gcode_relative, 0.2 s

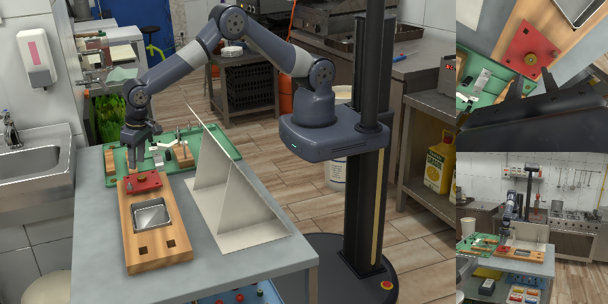R 692 68 977, 16 -8 -98, 58 81 3, 40. Base. Camera 712 1295 1556, -22 -87 -43, -95 28 -8

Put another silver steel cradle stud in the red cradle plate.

G91 G1 X-32.7 Y-45.2 Z7.5 A1.3 B0.5 C-6.0 S39.6
